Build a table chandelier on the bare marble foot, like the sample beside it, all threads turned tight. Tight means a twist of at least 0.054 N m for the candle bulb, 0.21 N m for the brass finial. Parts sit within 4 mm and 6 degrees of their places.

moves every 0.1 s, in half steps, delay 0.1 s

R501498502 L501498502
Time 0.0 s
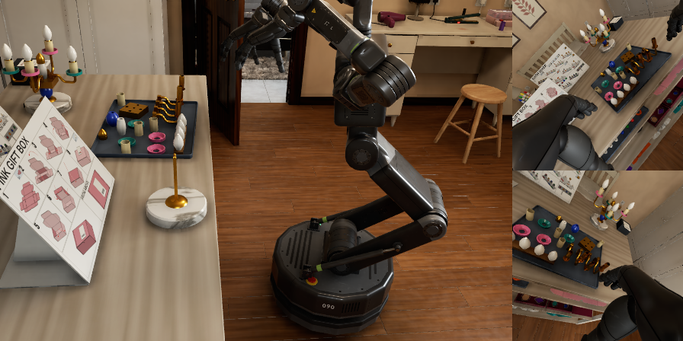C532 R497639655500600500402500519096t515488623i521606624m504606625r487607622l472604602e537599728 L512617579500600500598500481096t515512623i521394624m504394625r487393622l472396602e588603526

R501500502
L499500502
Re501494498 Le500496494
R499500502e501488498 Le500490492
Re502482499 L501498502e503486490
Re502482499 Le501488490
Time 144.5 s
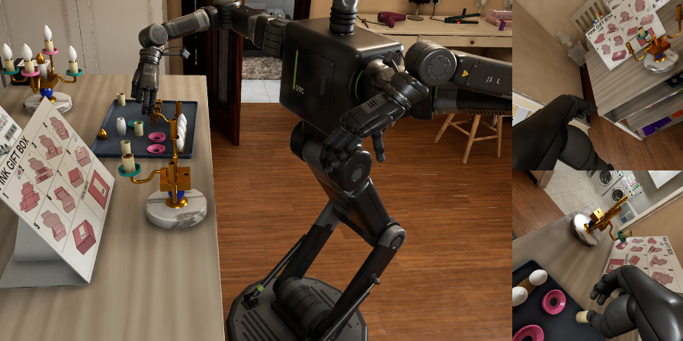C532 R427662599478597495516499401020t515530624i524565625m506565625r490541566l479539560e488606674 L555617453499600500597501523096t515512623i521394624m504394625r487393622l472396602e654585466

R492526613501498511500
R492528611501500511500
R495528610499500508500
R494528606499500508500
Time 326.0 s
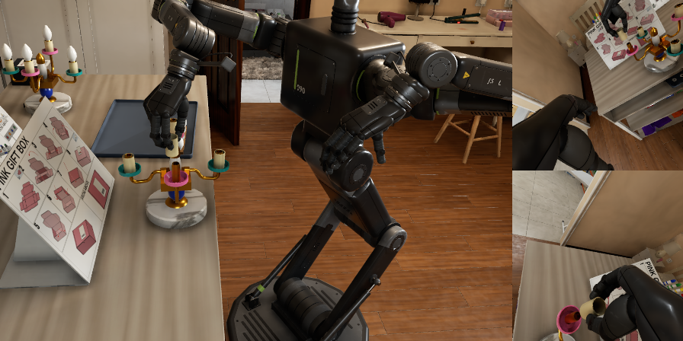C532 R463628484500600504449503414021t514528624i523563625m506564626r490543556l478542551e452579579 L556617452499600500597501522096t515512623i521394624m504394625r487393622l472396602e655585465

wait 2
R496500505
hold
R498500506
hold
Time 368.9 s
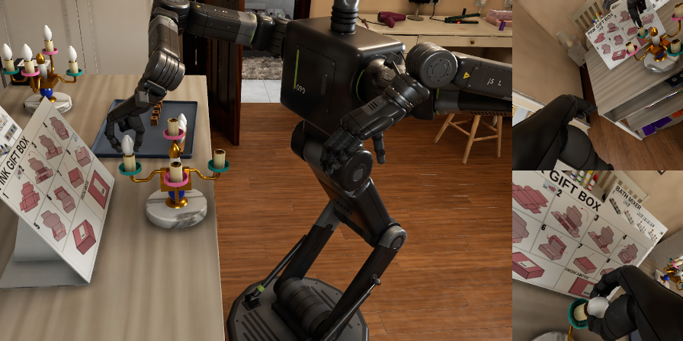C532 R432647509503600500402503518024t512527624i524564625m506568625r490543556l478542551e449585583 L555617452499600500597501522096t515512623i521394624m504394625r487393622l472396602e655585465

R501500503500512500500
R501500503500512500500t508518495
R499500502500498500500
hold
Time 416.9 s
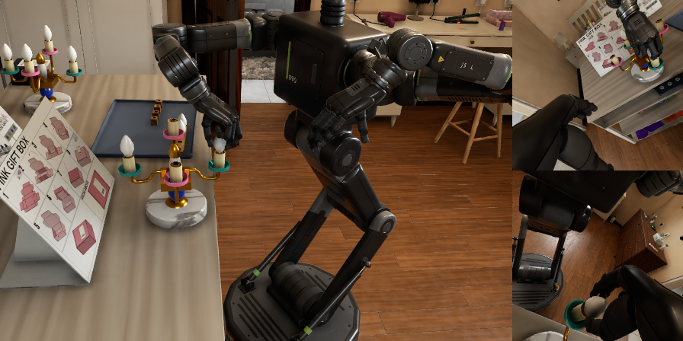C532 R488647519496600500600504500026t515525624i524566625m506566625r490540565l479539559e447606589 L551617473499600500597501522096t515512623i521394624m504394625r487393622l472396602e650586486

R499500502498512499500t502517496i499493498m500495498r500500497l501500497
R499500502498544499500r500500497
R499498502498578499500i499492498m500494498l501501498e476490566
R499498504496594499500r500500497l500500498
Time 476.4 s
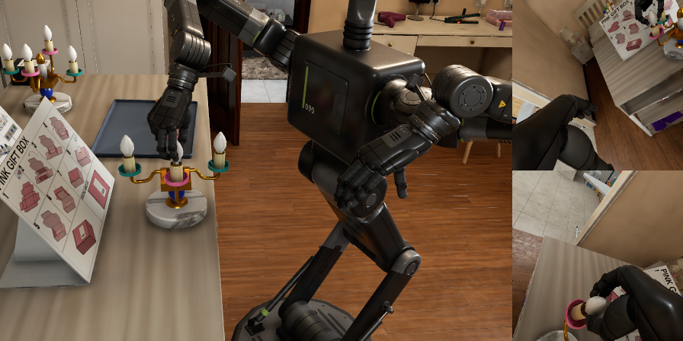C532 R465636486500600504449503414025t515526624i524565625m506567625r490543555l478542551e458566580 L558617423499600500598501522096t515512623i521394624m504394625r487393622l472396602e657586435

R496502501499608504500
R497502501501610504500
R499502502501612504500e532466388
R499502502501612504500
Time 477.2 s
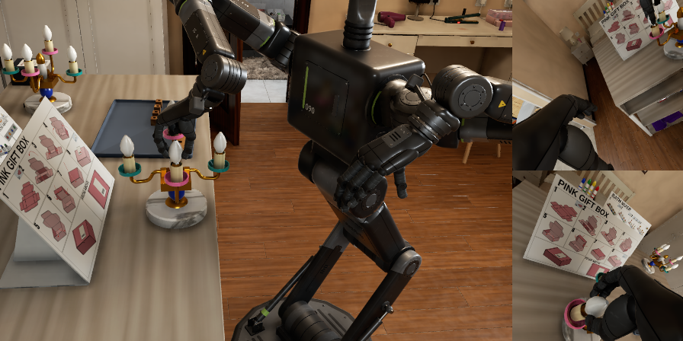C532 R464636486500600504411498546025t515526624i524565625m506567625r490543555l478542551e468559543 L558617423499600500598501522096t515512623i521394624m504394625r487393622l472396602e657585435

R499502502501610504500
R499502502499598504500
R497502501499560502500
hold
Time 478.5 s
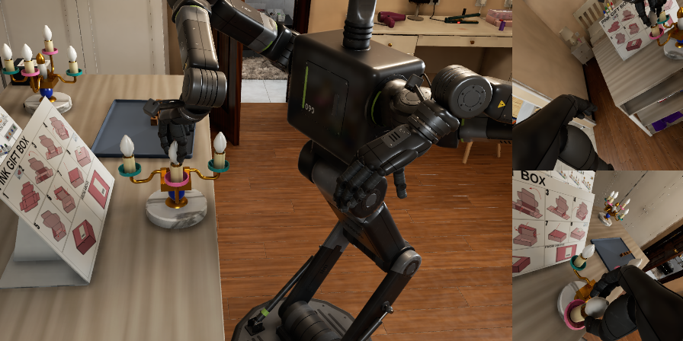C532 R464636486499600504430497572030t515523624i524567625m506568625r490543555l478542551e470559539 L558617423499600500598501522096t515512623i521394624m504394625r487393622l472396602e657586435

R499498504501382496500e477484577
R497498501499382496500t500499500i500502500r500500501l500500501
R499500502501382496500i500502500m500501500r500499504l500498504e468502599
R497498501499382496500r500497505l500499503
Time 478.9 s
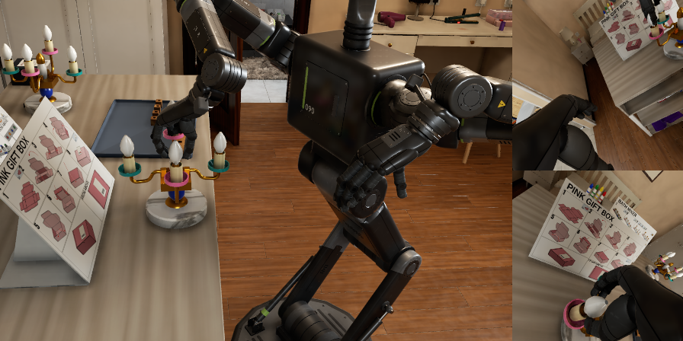C532 R464636486500600504400500500034t515522624i524570625m507571625r490543556l478542551e464558556 L558617423499600500598501522096t515512623i521394624m504394625r487393622l472396602e657586435

R497498501499382496500r500498506l500499504e466530613
R497500501500388494500r500499503
R497500501501390496500r500500502l501498504
R497500501499400496500r500500502e482546574
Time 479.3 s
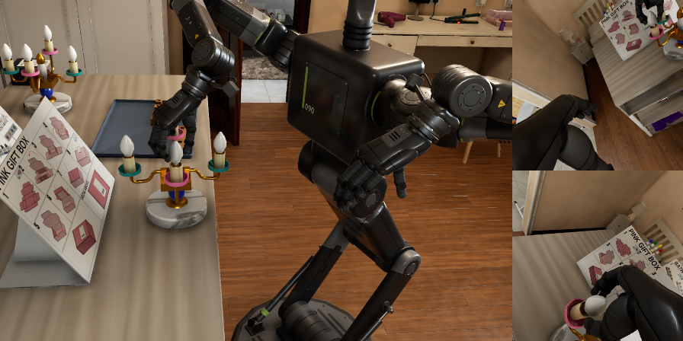C532 R465636486499600504430503428035t515522624i524571625m507571625r490540562l478540556e458565577 L558617423499600500598501522096t515512623i521394624m504394625r487393622l472396602e657586435

R496500501499410496500l501499503
R496500501499416496500r500500502
R496500499499416496500r500500502e477566520
R496500499499414496500r500500502e470588507
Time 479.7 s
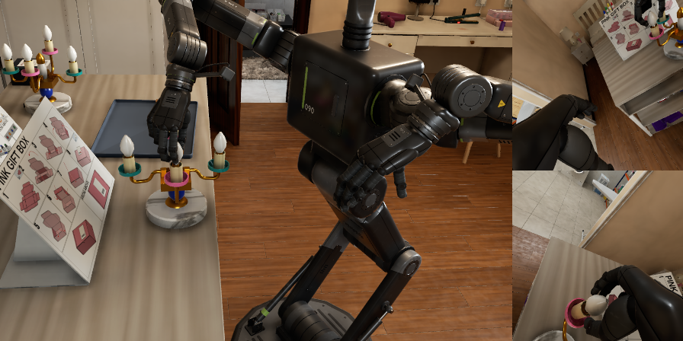C532 R465636486499600504486504401035t515522624i524571625m507571625r490540564l479539559e454575585 L558617423499600500598501522096t515512623i521394624m504394625r487393622l472396602e657586435

R496500501501412496500e468608490
R495500503501402496500e471612465
R497502501501392496500
R498500499499386496500
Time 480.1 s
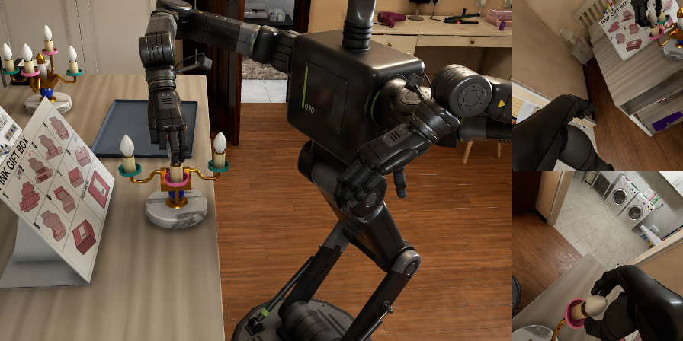C532 R464636486499600504547504412035t515522624i524571625m507571625r490540566l479539559e449595579 L558617423499600500598501522096t515512623i521394624m504394625r487393622l472396602e657586435

R501500498499382496500
R500498500499380496500e503514394
R500500500501390496500e510494398
R497498501501430498500
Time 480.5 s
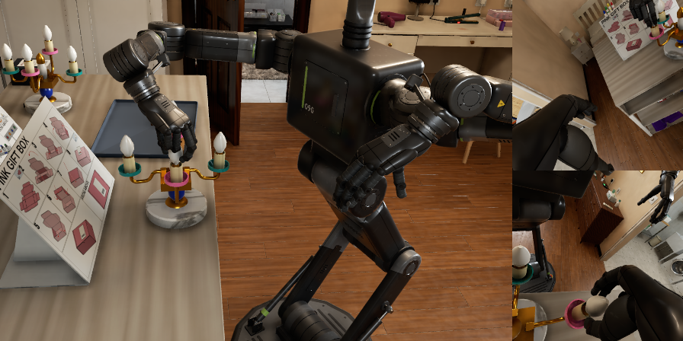C532 R465636486500600503596501472035t515522624i524571625m507571625r490540566l479539559e449599560 L558617423500600500598501522096t515512623i521394624m504394625r487393622l472396602e657586435

hold
hold
hold
R499500502
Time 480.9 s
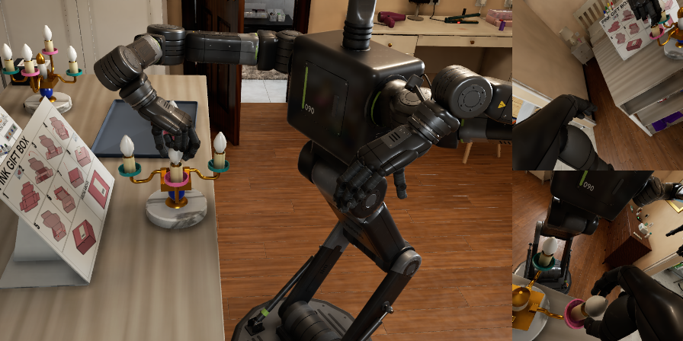C532 R464636486500600503600501493035t515522624i524571625m507571625r490540566l479539559e450598557 L558617423499600500598501522096t515512623i521394624m504394625r487393622l472396602e657586435

hold
hold
R500500500
hold
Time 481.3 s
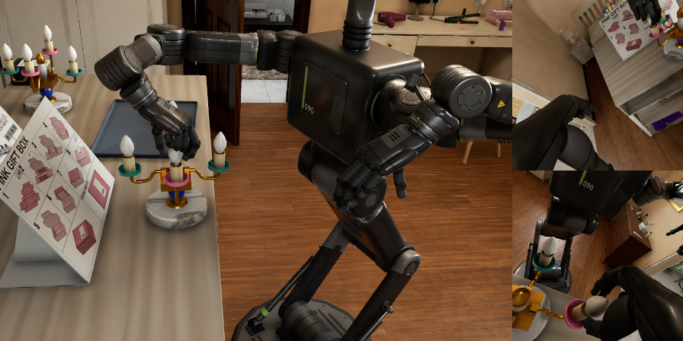C532 R465636486499600504600501493035t515522624i524571625m507571625r490540566l479539559e450598557 L558617423499600500598501522096t515512623i521394624m504394625r487393622l472396602e657586435

hold
hold
Rt500505500i500496500m500495500
hold
Ri500496500
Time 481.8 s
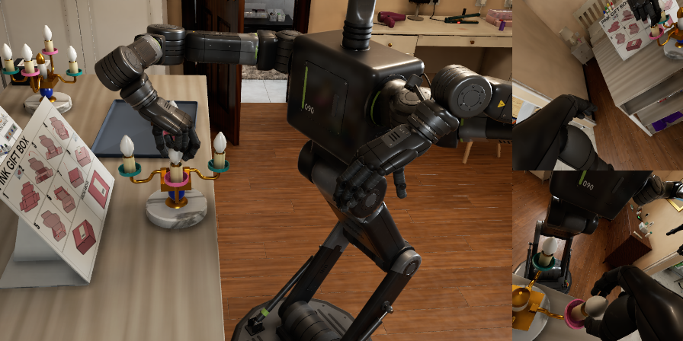C532 R465636486499600504600501493029t515524624i524568625m507568625r490540566l479539559e450598557 L558617423499600500598501522096t515512623i521394624m504394625r487393622l472396602e657586435

Rt500499500i500496500
Ri500498500m500501500
Rt501505499i499499500m500498499r500500499
Rt501512498i499498499m500496499r500500497l500501498
Rt501509498i499499499l501500497
R499500502500526500500t500506499m500497500r500500497l501500497
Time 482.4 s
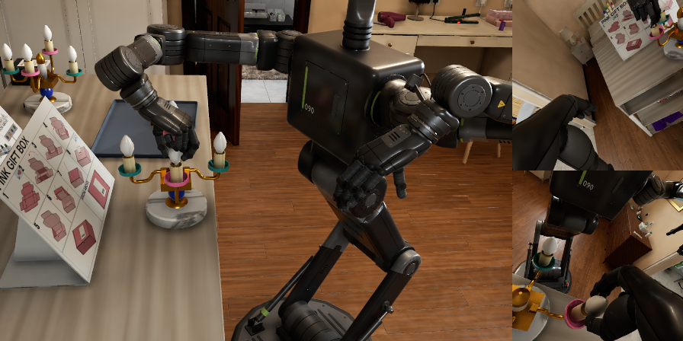C532 R465636486499600504600501493027t515526624i524567625m507567625r490540564l479539558e450598557 L558617423499600500598501522096t515512623i521394624m504394625r487393622l472396602e657586435

R499500502501568503500t500507499i500497500m499496499r500500497l501500498e491494560
R499500502501598504500t500508498i500496499r500500497l500500498
R499498504499608504500r500500497l500500498e497480600
R499500502497610503500t501510498i499496499m500495498r500500497l500500498
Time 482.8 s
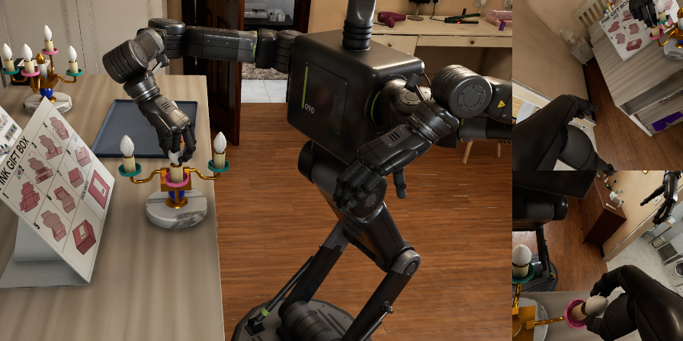C532 R465637486499600505580504441026t515526624i524567625m506567625r490540560l479539555e448596571 L558617423499600500598501522096t515512623i521394624m504394625r487393622l472396602e657586435

R497500501499612504500t501511497i499495499l500501498
R500500500499606504500t501512497m500494498r500501498l500501498e513452563
R500498500499598504500e517436545
R499498502499592504500r500501498l500501498
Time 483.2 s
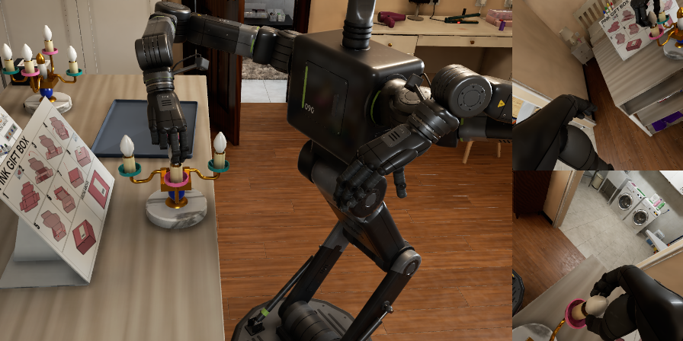C532 R465637486499600504520504402026t515526624i524567625m506567625r490541558l479540552e451587584 L558617423499600500598501522096t515512623i521394624m504394625r487393622l472396602e657586435

R499498502499588502500
R498500499499588502500
R498500499499594504500r499502499l500501500e514442464
R498500499499598504500
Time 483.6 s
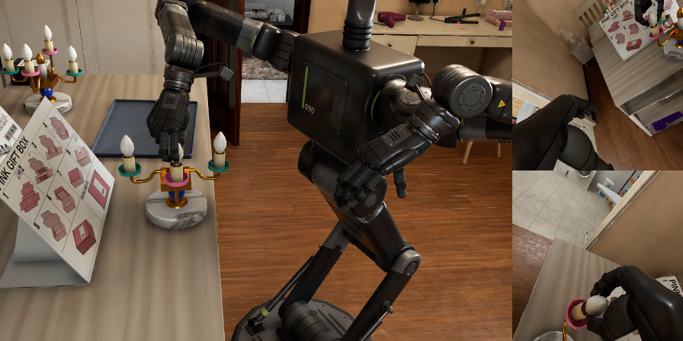C532 R465637486500600504461504408026t515527624i524567625m506567625r490541556l478541551e453577582 L558617423499600500598501522096t515512623i521394624m504394625r487393622l472396602e657586435

R498500499499602504500
R498500499499608504500e516458406
R497500501501612504500
R497500501501612504500e529464390
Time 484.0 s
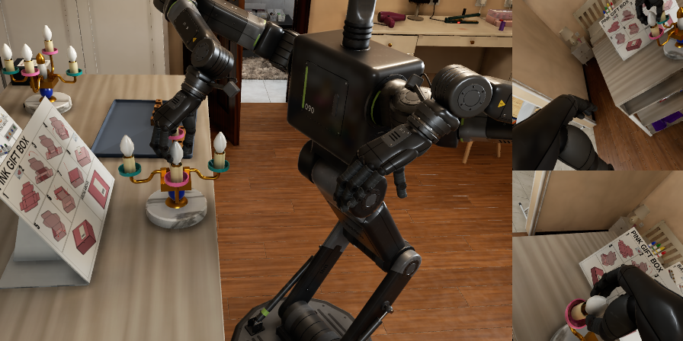C532 R465637486499600503410501456026t515527624i524567625m506567625r490543556l478542551e456568566 L558617423499600500598501522096t515512623i521394624m504394625r487393622l472396602e657586435

R498500499501612504500
R497500501499612504500
R497500501499612504500e527502410
R497500501499612502500e537492417
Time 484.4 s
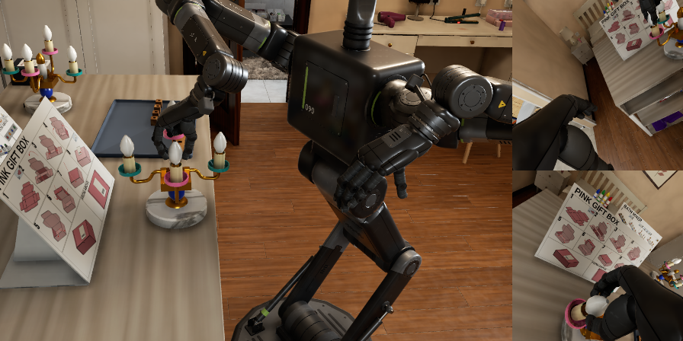C532 R465637486499600503405498531026t515527624i524567625m506567625r490543556l478542551e462566547 L558617423499600500598501522096t515512623i521394624m504394625r487393622l472396602e657586435

R499500502501610503500e543484426
R499500502501610504500e544484436
R499500502499590504500
R497500501499552502500
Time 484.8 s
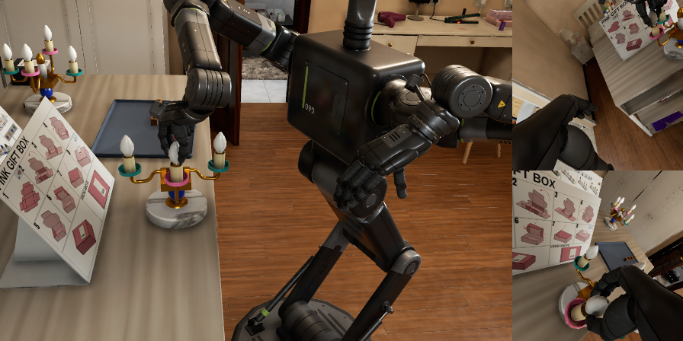C532 R465637486499600504450496586026t515527624i524567625m506567625r490543556l478542551e469564534 L558617422499600500598501522096t515512623i521394624m504394625r487393622l472396602e657586435

R497498501500518500500
hold
R499500502
Rt501509498i499496499m500495498
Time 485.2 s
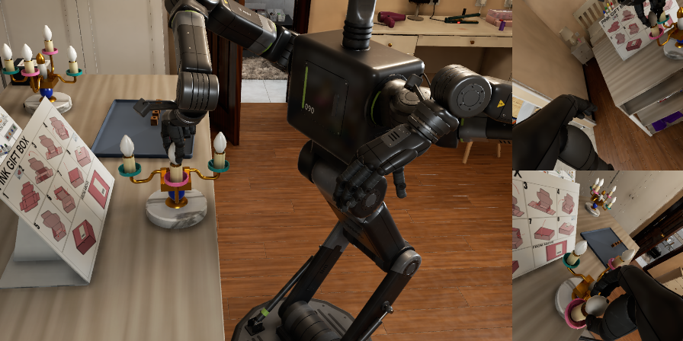C532 R465637486499600504457496590026t515527624i524567625m506567625r490543556l478542551e469564533 L558617423500600500598500522096t515512623i521394624m504394625r487393622l472396602e657586435

R499500502500496500500t500503499i500498499m500498499
R499498502500494500500t500499500i500501500m500501500
R497498501499486497500t500499500
R497498501499472497500t500499500i500502500m500502500
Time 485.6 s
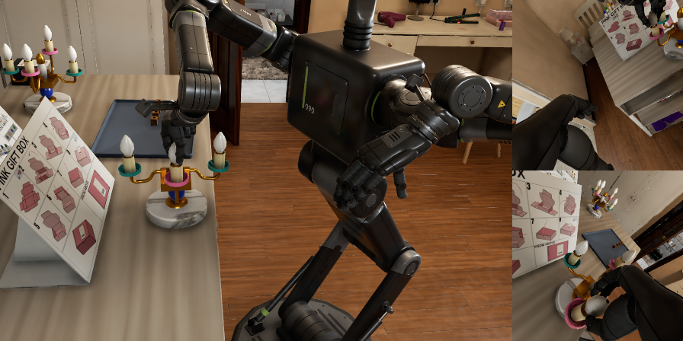C532 R465637486499600504453496588029t515525624i524568625m506568625r490543556l478542551e469564534 L558617423499600500598501522096t515512623i521394624m504394625r487393622l472396602e657586435

R497500501499440497500t500498500i500503500m500503500e499482523
R499500502501406496500t500498500i500502500
R499498504501388496500m500502500
R499498504499382496500i500501500r500497503l500500503e478482575
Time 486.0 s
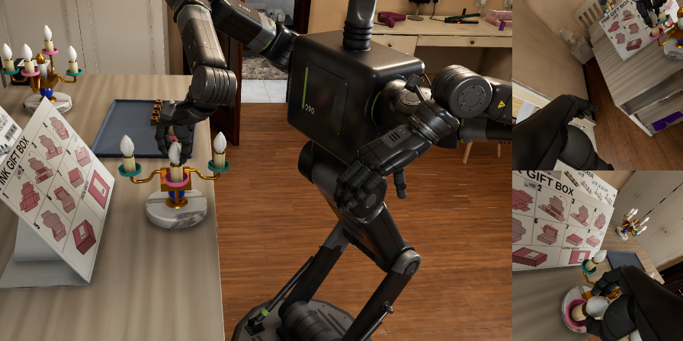C532 R465637486500600504414498550033t515523624i524570625m506571625r490543556l478542551e467561541 L558617423499600500598501522096t515512623i521394624m504394625r487393622l472396602e657586435

R499498502499382496500t500499500r500498506l501498505
R499500502501382496500r500499505l501498506
R497500501501382496500r500500503e465516607
R497500501500382494500r500500502l500500502
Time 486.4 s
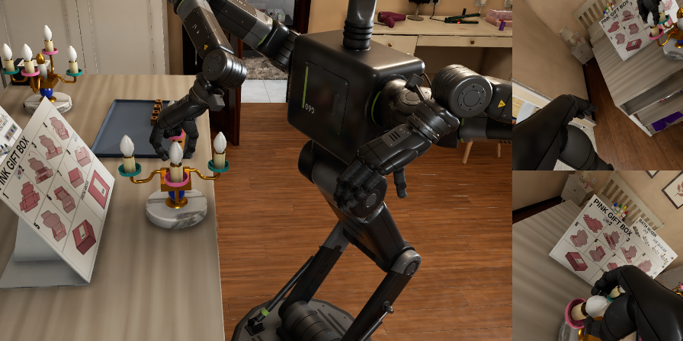C532 R465637486499600504404500471034t515522624i524571625m506571625r490541562l479540557e461561560 L558617423499600500598501522096t515512623i521394624m504394625r487393622l472396602e657586435

R497498501500386494500r500500502l500500502e471536610
R497498501499390496500r500500502l500499502
R496498501499398496500r500500502
R496500501499408496500r500500502
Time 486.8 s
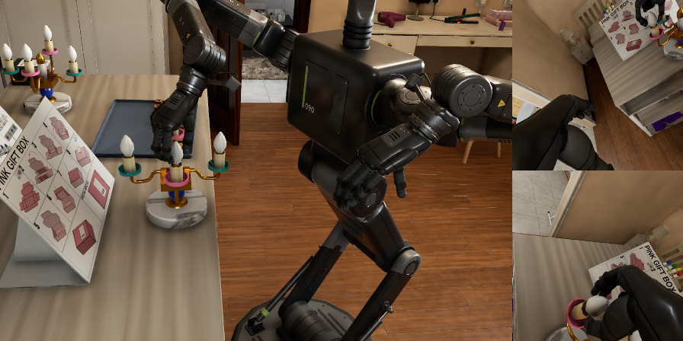C532 R465637486499600504450503413034t515522624i524571625m506571625r490540564l478539559e456569579 L558617423499600500598501522096t515512623i521394624m504394625r487393622l472396602e657585435

R496500501499416496500r500500502
R496500501499418496500
R496500499499416496500e476578509
R496500499499412496500e471604493
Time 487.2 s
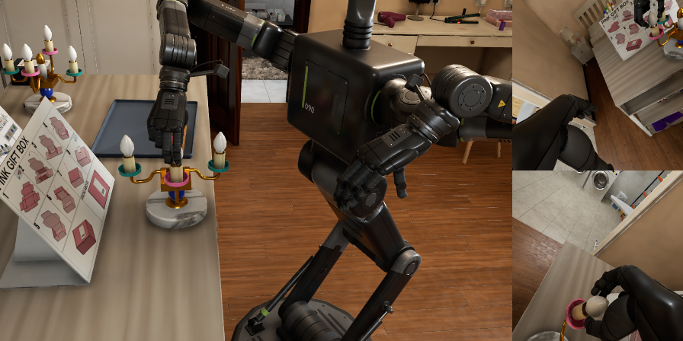C532 R465637486499600504505504400034t515522624i524571625m506571625r490540566l478539559e453580585 L558617423499600500598501522096t515512623i521394624m504394625r487393622l472396602e657586435

R496502501501402496500e472614470
R497502503501394496500
R497500501501384496500
R498498499499382496500
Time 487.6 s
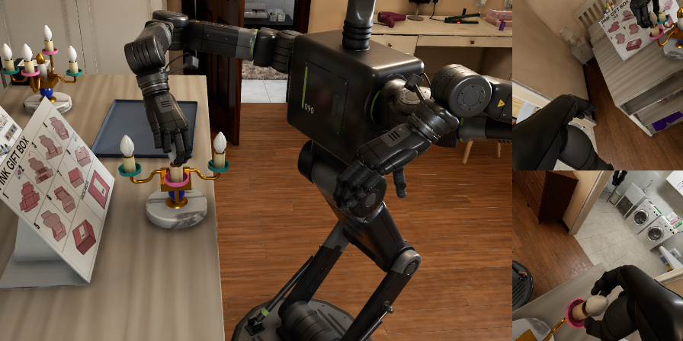C532 R464637486499600505569504428034t515522624i524571625m506571625r490540566l478539559e448597575 L558617423499600500598501522096t515512623i521394624m504394625r487393622l472396602e657586435

R501500498499382496500e503514394
R500500500499388496500e510498398
R500498500501426498500
hold
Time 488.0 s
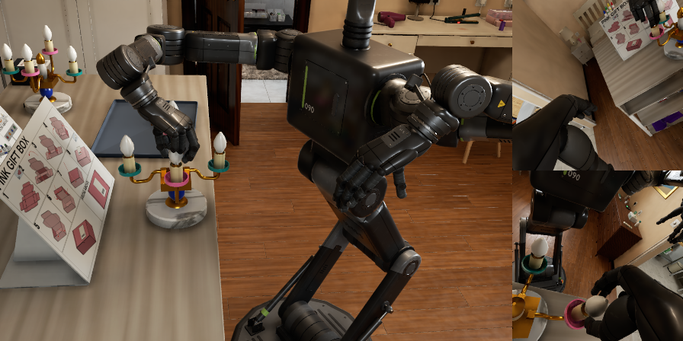C532 R465637485500600503600500490034t515522624i524571625m506571625r490540566l478539559e450599557 L558617422499600500598501522096t515512623i521394624m504394625r487393622l472396602e657585435

hold
hold
R499498504500500500500
Rt500502500i500498500m500497500
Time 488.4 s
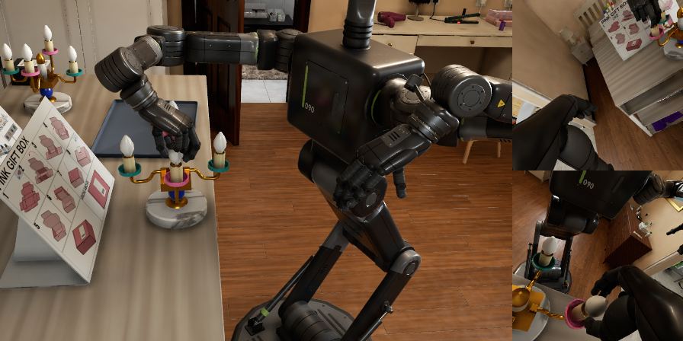C532 R465637486500600504600501493034t515522624i524571625m506571625r490540566l478539559e450599557 L558617423500600500598501522096t515512623i521394624m504394625r487393622l472396602e657585435

Rt500504500i500496500m500495500
hold
Rt500499500i500496500m500495500
Ri500496500
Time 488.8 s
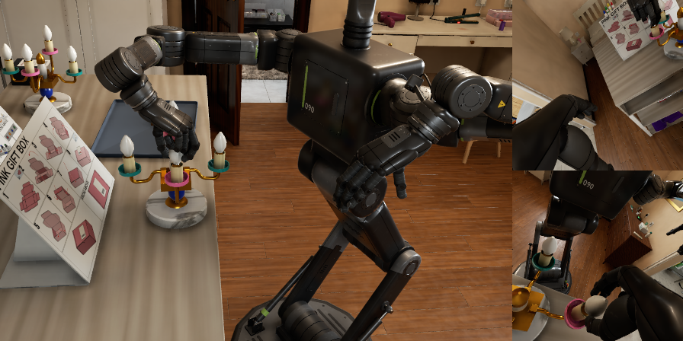C532 R465637486500600504600501493028t515524624i524568625m506567625r490540566l478539559e450599556 L558617423499600500598501522096t515512623i521394624m504394625r487393622l472396602e657585435

Rt501500500i500501500m501500500
Rt501507499i499500500m500499499r500500499
Rt501512498i499498499m500498499r500500497l501500497
R497500501500506500500t500507499i499498499m500498499
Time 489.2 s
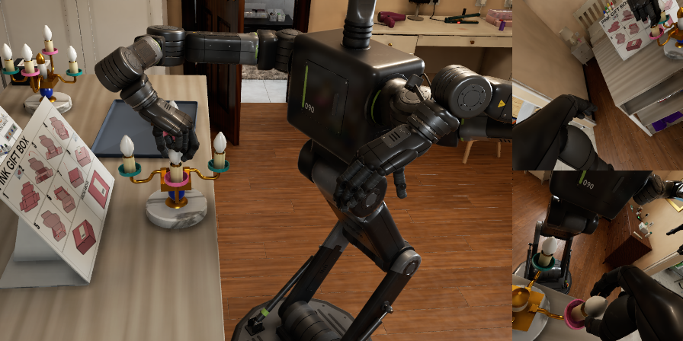C532 R465637486500600504600501493027t515525624i524568625m506566625r490540565l478539559e450599556 L558617423499600500598501522096t515512623i521394624m504394625r487393622l472396602e657585435

R497500501499542502500i500497499m500497499r500500497
R499500502499582504500t500506499m500496499r500500497l501501498e489492579
R499500504499606504500t500507499i500496500l501501498
R499500504499610504500t501508498i499496499r500500497l500501498
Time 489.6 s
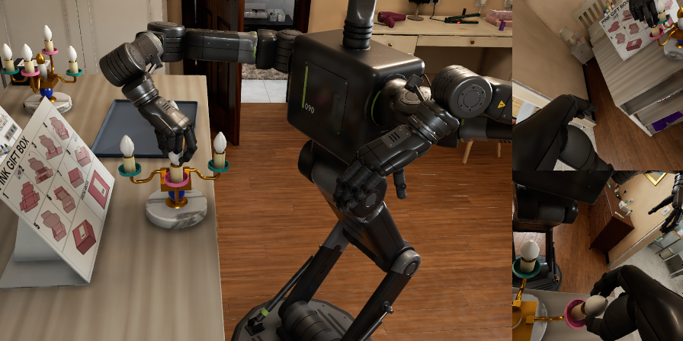C532 R465637486499600504587503450026t515526624i524567625m506566625r490540561l479540555e448597569 L558617423500600500598500522096t515512623i521394624m504394625r487393622l472396602e657586435

R499500504499612504500t501509498i499496499m500495498l500500498e505472588
R499500502499610504500t502511498i499495499m500494498r500501497l500500498
R499500502499604504500l500501498e514444559
R499500502499596504500r500501498l500501498
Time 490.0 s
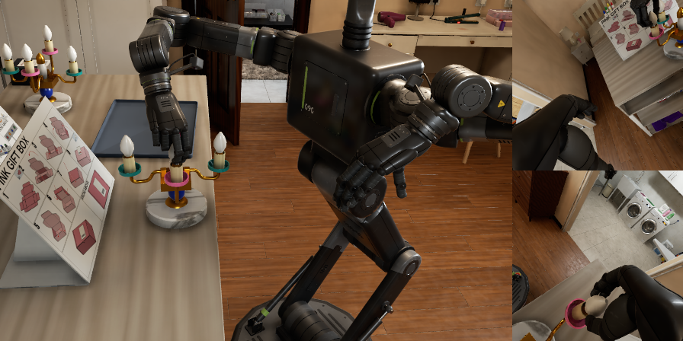C532 R465637486499600504530504405026t515526624i524567625m506566625r490541558l479540553e450590583 L558617423499600500598501522096t515512623i521394624m504394625r487393622l472396602e657586435

R499500502499590504500t501511497r500501498
R500500500499588504500e512448495
R498500499499590504500e514440477
R498500499499594502500r499501499l500501499
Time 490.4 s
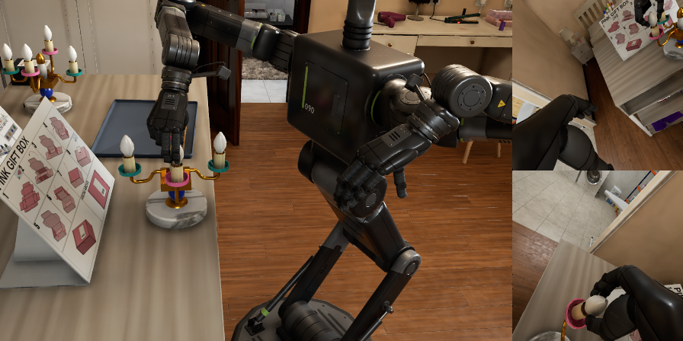C532 R465637486499600504470503405026t515526624i524567625m506566625r490542557l478541551e453579584 L558617423499600500598501522096t515512623i521394624m504394625r487393622l472396602e657586435

R497500501499600502500
R498500499501606504500e511456415
R496500499501610504500
R498500499501612504500e523462390
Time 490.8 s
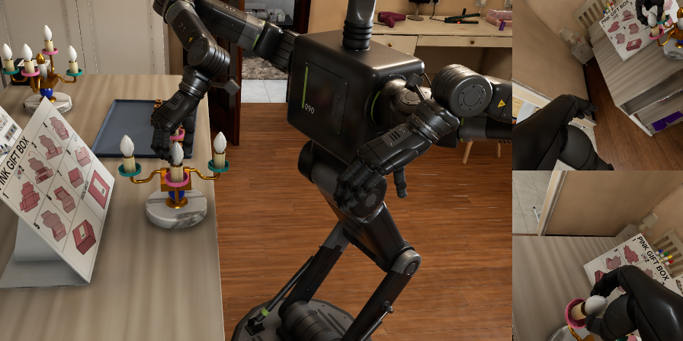C532 R465637486499600504415501447026t515526624i524567625m506566625r489542556l478542551e455571569 L558617423499600500598501522096t515512623i521394624m504394625r487393622l472396602e657586435

R498500499499612504500
R497500501501612504500e530482394
R497500501501612503500e541476400
R497500501501612503500e544478409
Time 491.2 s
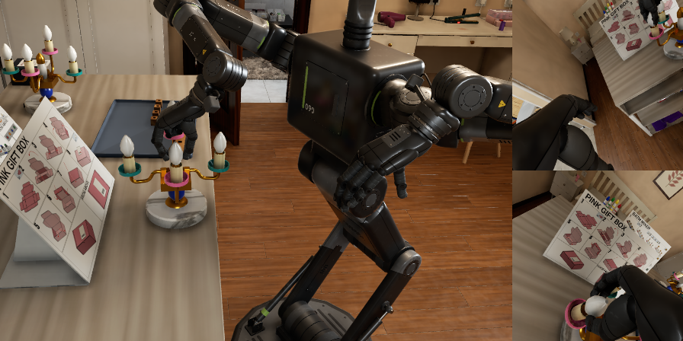C532 R465637486499600503402498520026t515526624i524567625m506566625r489542556l478542551e461566549 L558617423499600500598501522096t515512623i521394624m504394625r487393622l472396602e657586435

R500500500501612503500
R500500500499612504500e535498430
R499502502499608504500e543486440
R497500501499576502500e536482459
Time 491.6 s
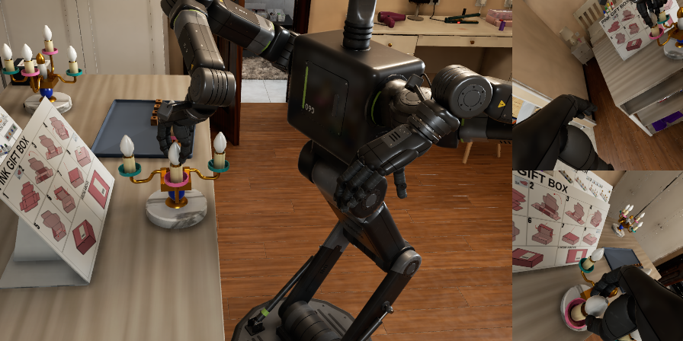C532 R465637486499600504443496582026t515526624i524567625m506566625r489542556l478542551e469564535 L558617423499600500598501522096t515512623i521394624m504394625r487393622l472396602e657586435

R500500500500536500500
hold
hold
R497500501
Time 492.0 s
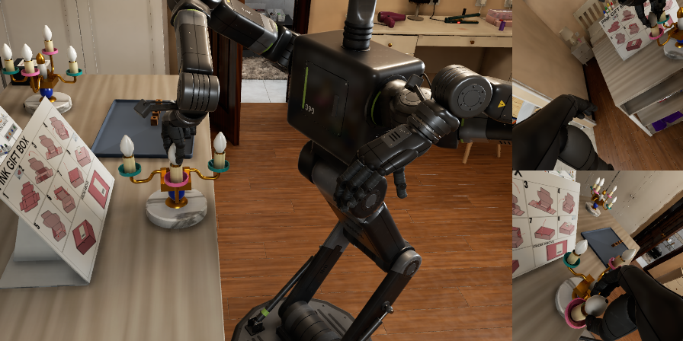C532 R465637486499600504457496590026t515526624i524567625m506566625r489542556l478542551e471563533 L558617423499600500598501522096t515512623i521394624m504394625r487393622l472396602e657586435

hold
hold
R497500503
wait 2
R497500503500498500500t501509498m499495498r500501500
R497500503500494500500t500504499i500498499m500498499
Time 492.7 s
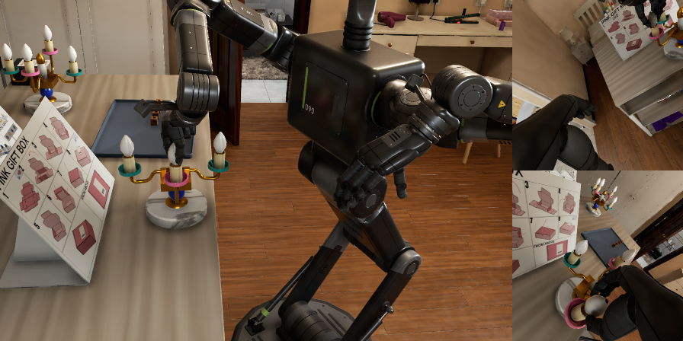C532 R465637486499600504456496590026t515526624i524567625m506566625r490542556l478542551e471563533 L558617423499600500598501522096t515512623i521394624m504394625r487393622l472396602e657586435

R497500503500486500500t500499500i500501500m500501500r500499500
R497500501501470498500r500499500
R497500501499436496500t500499500i500502500m500502500
R497500501499404496500t500498500i500503500m500503500e490476543
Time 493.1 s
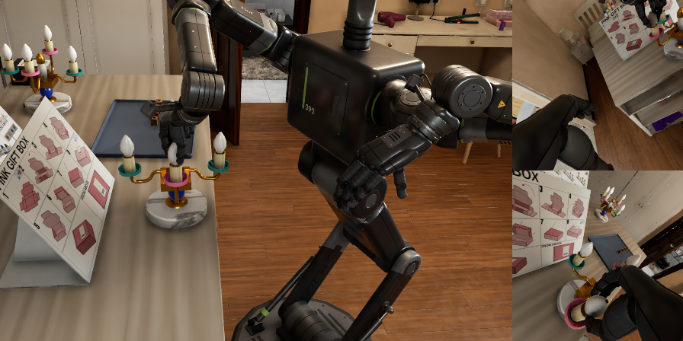C532 R464638486500600504437497578029t515524624i524568625m506567625r490542556l478542551e470562536 L558617423499600500598501522096t515512623i521394624m504394625r487393622l472396602e657586435

R499498502499388496500i500503500m500503500
R499498502501384496500t500498500
R499498502501382496500t500499500i500501500m500502500r500500503l500499503e472492588
R497498501499382496500m500502500r500499503
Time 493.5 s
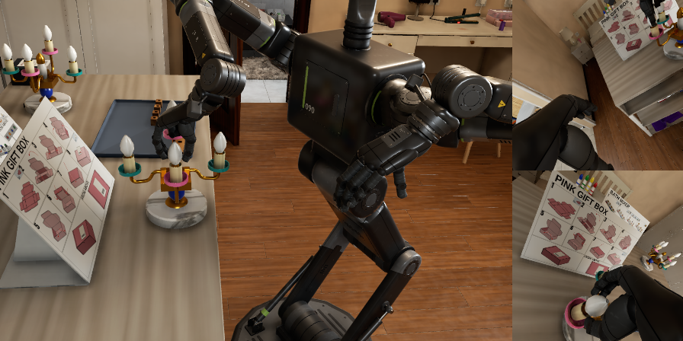C532 R464638486499600504400499510034t515522624i524571625m506571625r490542557l478542551e465558550 L558617423499600500598501522096t515512623i521394624m504394625r487393622l472396602e657586435

R497498501499382496500r500499507l501498506e467514609
R497500501500382494500l501499504
R497500503499386496500l500500503e471538608
R497500503499392496500r500500502l500500502
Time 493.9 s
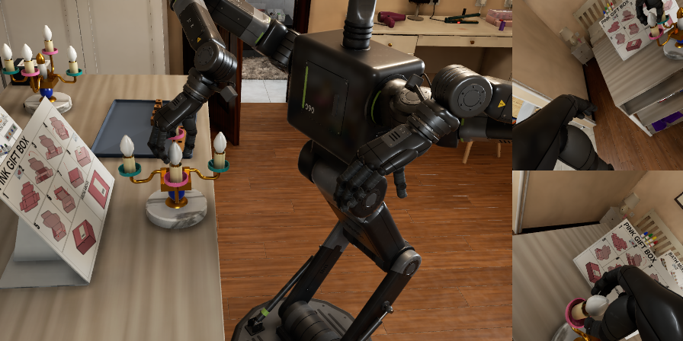C532 R465637486499600504424502435035t515522624i524571625m506572625r490541563l478540557e459563572 L558617423499600500598501522096t515512623i521394624m504394625r487393622l472396602e657586435

R497500501499402496500r500500502
R496500499499412496500r500500502
R496500499499418496500l501500501
R496500501499420496500
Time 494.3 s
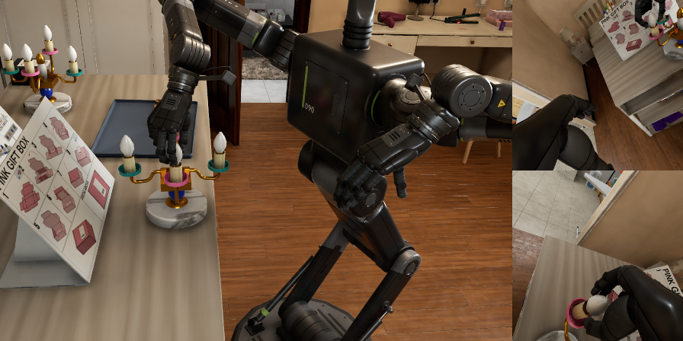C532 R465638486499600504477504403035t515522624i524571625m506572625r490541565l478540558e455572584 L558617423499600500598501522096t515512623i521394624m504394625r487393622l472396602e657586435

R496498501499418496500e475580513
R496500501501416498500l500499501e470602496
R496502501501406498500e470616469
R497500501501394496500
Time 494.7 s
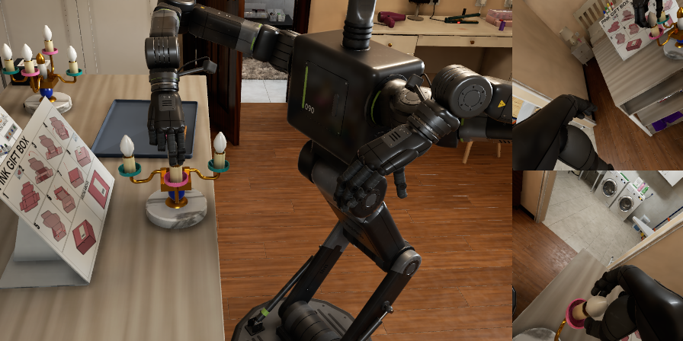C532 R464637486499600504535504406035t515522624i524571625m506572625r490541566l479539559e450590583 L558617423499600500598501522096t515512623i521394624m504394625r487393622l472396602e657586435

R497502501502386494500
R498498499499382496500
R501500498499382496500
R500498500499386496500e509498396
